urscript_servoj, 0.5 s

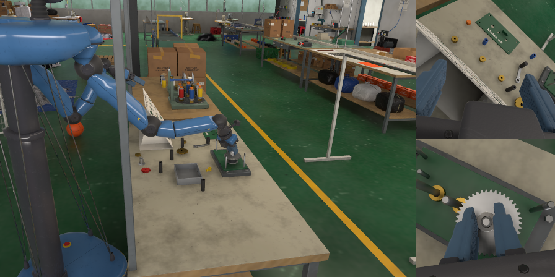R joints 46 36 62 21 -72 140, 591 -639 902, 54 -8 -84, -13 -99 0, 22. L joints -23 21 129 0 -93 17, 581 5 1158, 77 -33 -54, -22 -94 25, 94. Torso joints 686. Base. Camera -861 -1417 1621, 78 50 -37, 55 -83 3
servoj([0.8063, 0.6284, 1.0906, 0.3637, -1.2614, 2.4387]) # right
rq_move(194) # right
servoj([-0.3991, 0.3637, 2.2498, -0.0009, -1.6162, 0.3037]) # left
rq_move(0) # left
set_torso([0.686])
set_base([0.000, 0.000, 0.0000])

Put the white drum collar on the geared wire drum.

servoj([0.8056, 0.6291, 1.0732, 0.3649, -1.2446, 2.4334]) # right
rq_move(154) # right
